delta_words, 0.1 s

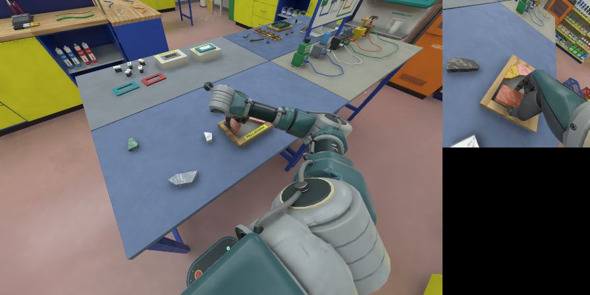R 55 482 492, -11 99 11, 79 2 61, 24, tips 14 19 124, 15 72 125, 6 45 63, -10 43 56, -22 42 51. Base. Camera 544, 0 81 59, 100 0 0

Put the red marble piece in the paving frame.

R right 1 down 8 away 2 tipnear 2 tipleft 1 close 15t500514498i502486497m500499500r500500500l500500500 B500500500
